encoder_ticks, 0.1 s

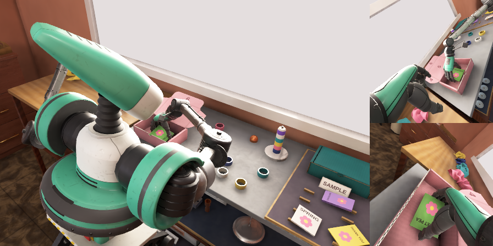R joints 83 -7 -84 57 91 -54 -34, 488 235 817, 0 2 -100, -1 100 2, 91, tips 15 -11 123, 21 97 125, 4 94 125, -13 95 122, -28 94 107. L joints 0 53 56 121 97 -94 -23, 380 402 1043, 22 -15 -96, -79 56 -27, 55, tips 15 1 125, 15 -94 126, 6 -44 75, -10 -40 66, -22 -39 59. Torso joints 202. Base. Camera -261 -506 1590, 65 52 -56, 62 -78 0
2993,1963,1091,2694,3088,1431,1663,91,15,-11,123,21,97,125,4,94,125,-13,95,122,-28,94,107,2043,2646,2680,3426,3152,980,1789,55,15,1,125,15,-94,126,6,-44,75,-10,-40,66,-22,-39,59,202,0,0,2048

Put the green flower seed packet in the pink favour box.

2992,1963,1091,2693,3087,1432,1662,94,15,-12,123,21,98,125,4,97,125,-13,98,122,-28,94,107,2043,2646,2680,3425,3152,981,1788,55,15,0,125,15,-94,125,6,-44,75,-10,-40,66,-22,-39,59,202,0,0,2048
